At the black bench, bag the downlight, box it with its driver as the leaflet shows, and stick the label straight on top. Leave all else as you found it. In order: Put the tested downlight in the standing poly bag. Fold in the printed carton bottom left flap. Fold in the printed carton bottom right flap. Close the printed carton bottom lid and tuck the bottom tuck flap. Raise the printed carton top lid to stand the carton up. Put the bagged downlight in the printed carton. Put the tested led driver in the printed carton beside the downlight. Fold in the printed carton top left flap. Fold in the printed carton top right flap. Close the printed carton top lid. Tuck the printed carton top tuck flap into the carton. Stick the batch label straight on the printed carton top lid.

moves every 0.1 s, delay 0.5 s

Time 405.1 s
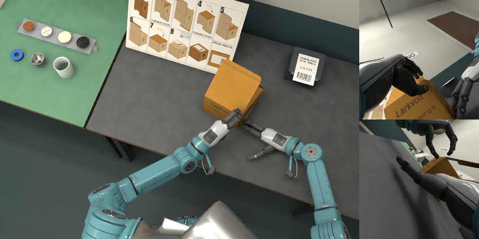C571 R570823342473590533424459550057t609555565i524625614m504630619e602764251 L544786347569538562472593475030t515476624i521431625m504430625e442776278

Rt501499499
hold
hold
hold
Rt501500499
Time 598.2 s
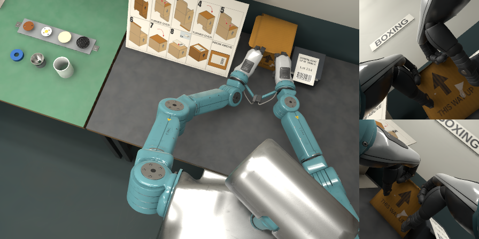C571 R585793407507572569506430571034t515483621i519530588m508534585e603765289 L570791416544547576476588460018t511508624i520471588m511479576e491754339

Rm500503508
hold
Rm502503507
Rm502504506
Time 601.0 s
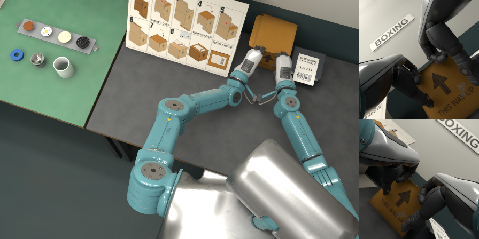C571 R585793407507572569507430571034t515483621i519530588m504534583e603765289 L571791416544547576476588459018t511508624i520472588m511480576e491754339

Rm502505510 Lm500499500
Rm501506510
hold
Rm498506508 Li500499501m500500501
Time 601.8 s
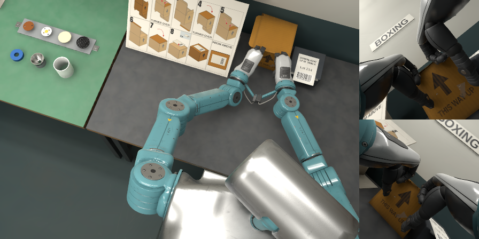C571 R585793407507571570507430571033t515483621i519530588m508532587e603765289 L571791416544547576476588460018t511509624i520472587m511480576e491754339

Rm500506506
Rm501506509
Rm502505510
hold
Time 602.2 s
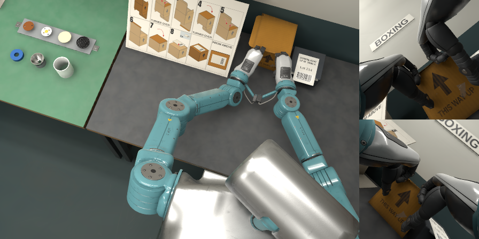C571 R585793407507571570507430571033t515483621i519530588m504533585e603765289 L571791416544547576476588460018t511509624i520472587m511480576e491754339

Rm502506510
Rm501506510
Rm500506510
Rm498506510
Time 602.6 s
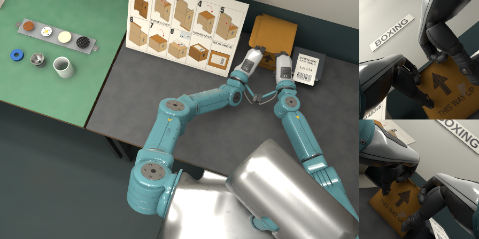C571 R585793407507571570507430571034t515483621i519530588m505533585e603765289 L571791416544547576476588460018t511509624i520472587m511480576e491754339

Rm497506509
hold
Rm498506507
Rm499507506
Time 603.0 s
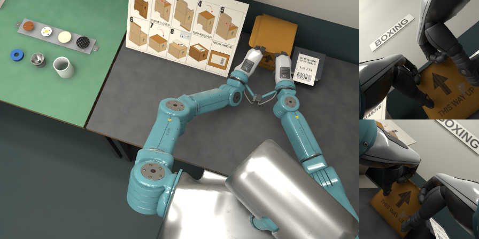C571 R585793407507571570507430571033t515483621i519531588m508533587e602765289 L571791416544547576476588460018t511509624i520472587m511480576e491754339

Rm499507504
Rm501507504
Rm502506505
Rm502505508 Li500500501
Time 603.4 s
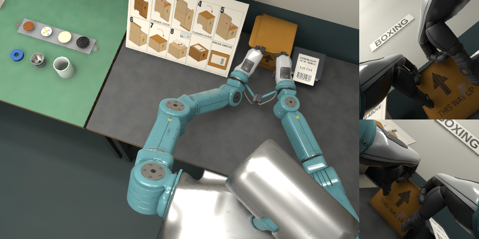C571 R585793407507571570507430571033t515483621i519530588m505532588e603765289 L571791416544547576476588460018t511509624i520472587m511480576e491754339

Rm502505509
hold
Rm500505509
Rm498504509 Li500499500
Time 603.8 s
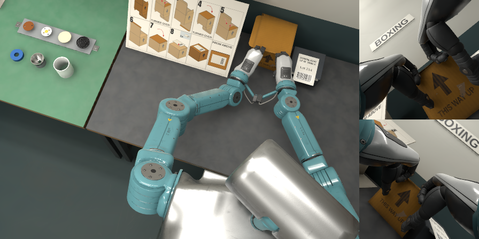C571 R585793407507571570507430571034t515483621i519530588m505534584e603765289 L571791416544547576476588460018t511509624i520472587m511480576e491754339

Rm497504509
hold
Rm498505508
Rm499506508
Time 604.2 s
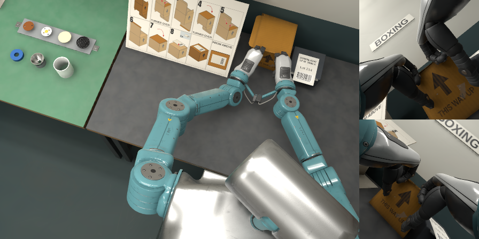C571 R585793407507571570507430571034t515483621i519530588m508533585e602765289 L571791416544547576476588460018t511509624i521472587m511480576e491754339

Rm500506507
Rm502507506 Lm500500501
Rm502507505 Lm500500501
Rm502507504 Lm500499500
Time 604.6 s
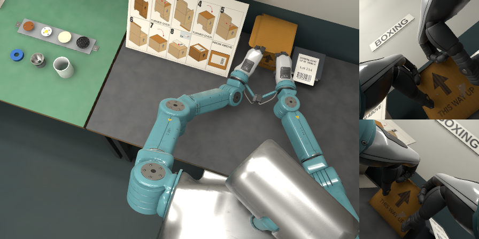C571 R585793407507571570507430571033t515483621i519530588m504532587e603765289 L571791416544547576476588460018t511509623i521472587m511480576e491754339

Rm501506506 Lm500499500
Rm501506508
Rm500505509
Rm499505509
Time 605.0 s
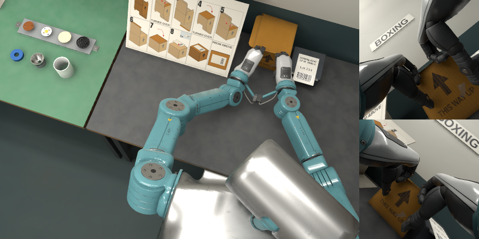C571 R585793407507571570507430571033t515483621i519530588m505533586e603765289 L571791416544547576476588460018t511509623i521472587m511480576e491754339

Rm497504509
hold
Rm498504509
Rm499505509
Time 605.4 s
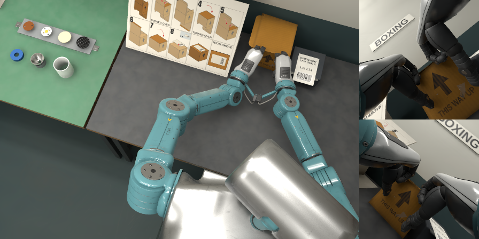C571 R585793407507571570507430571034t515483621i519530588m508534585e602765289 L571791416544547576476588460018t511509623i521472587m511480576e491754339

hold
Rm501506507
Rm502507506
Rm502507504
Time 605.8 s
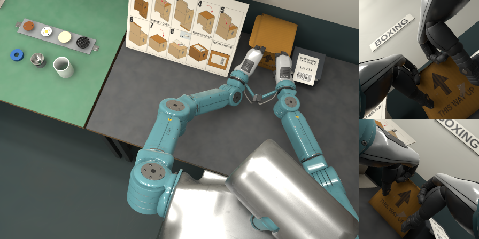C571 R585793407507571570507430571033t515483621i519530588m505532587e603765289 L571791416544547576476588460018t511509623i521472587m511480576e491754339

Rm502507504
hold
Rm500505507
Rm498504509
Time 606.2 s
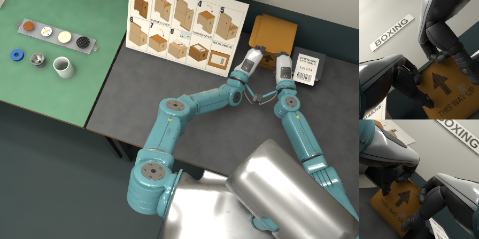C571 R585793407507571570507430571033t515483621i519530588m505532587e603765289 L571791416544547576476588460018t511509623i521472587m511480575e491754339

R506509510m497504509 L502510512
R506509511e503494508
R506509511m498505509
Rm498505510 L503510512
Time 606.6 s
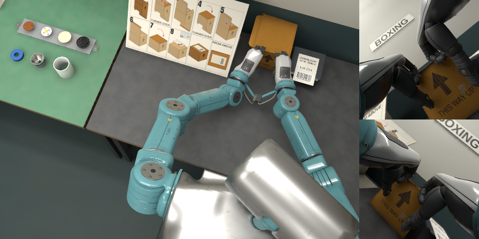C571 R585793407507571570506430571034t515483621i519530588m508534584e602765290 L571791416544547576476588460018t511509623i521472587m511480575e491754339

Rm499506511
hold
Rm502507508
Rm502507506
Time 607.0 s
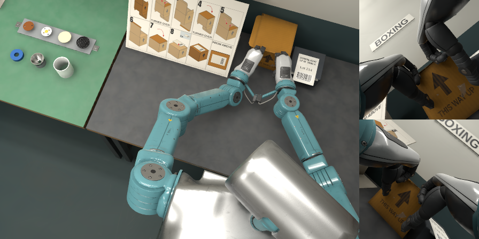C571 R585793407507571570507430571033t515483621i519530588m505532585e603765290 L571791416544547577476588460019t511509623i521472587m511480575e492754339

Rm502507505 L503510513
R505510512m502507504 L503510514
hold
Rm500506508
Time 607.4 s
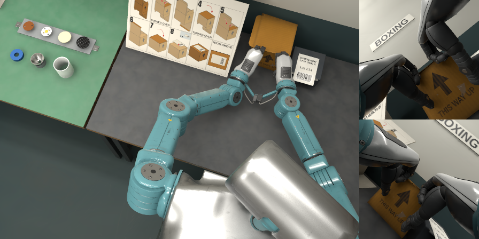C571 R585793407507571570507430571033t515483621i519530588m504532587e604765290 L571791417544547577476588460019t511509623i521472586m511480575e492754339

Rm498505510
R507510511m497505510
Rm497506510
Rm498506511
